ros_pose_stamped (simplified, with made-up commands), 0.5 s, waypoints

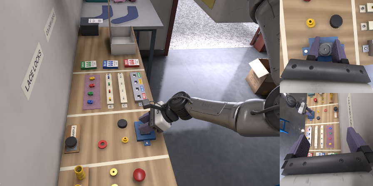R 567 -34 408, -6 82 -57, 100 9 1, 94. L 353 330 48, 69 -16 -71, -23 -97 0, 32. Camera 478 745 638, -16 -69 -70, -98 17 6
right_pose: {position: {x: 0.5672, y: -0.0335, z: 0.4081}, orientation: {x: -0.596, y: -0.655, z: -0.318, w: 0.338}}
right_gripper: {position: 0.0940}
left_pose: {position: {x: 0.3532, y: 0.3302, z: 0.0477}, orientation: {x: 0.918, y: -0.106, z: 0.380, w: 0.044}}
left_gripper: {position: 0.0319}

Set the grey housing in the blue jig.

right_pose: {position: {x: 0.5672, y: -0.0335, z: 0.4074}, orientation: {x: -0.596, y: -0.655, z: -0.318, w: 0.338}}
left_pose: {position: {x: 0.3512, y: 0.3306, z: 0.0397}, orientation: {x: 0.918, y: -0.105, z: 0.380, w: 0.043}}
left_gripper: {position: 0.0276}
